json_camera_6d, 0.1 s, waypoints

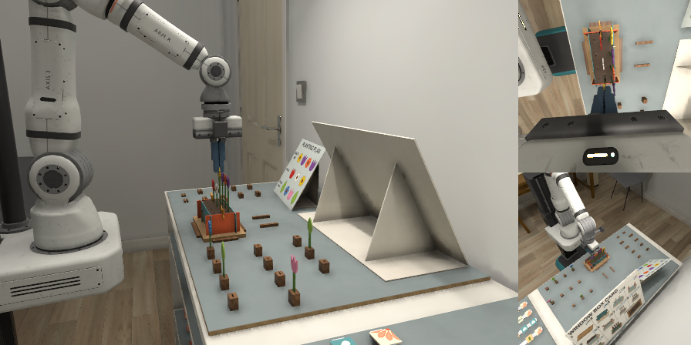R -98 -13 927, 1 98 21, 95 -8 29, 1. Camera 359, -1 -98 -21
{"arm": {"position": [-0.098, -0.013, 0.927], "rotation": [-0.301, -0.196, 0.933, 0.953, -0.077, 0.292], "gripper": 0.001}}

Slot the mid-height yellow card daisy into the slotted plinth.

{"arm": {"position": [-0.099, -0.012, 0.926], "rotation": [-0.291, -0.196, 0.936, 0.957, -0.073, 0.282], "gripper": 0.000}}
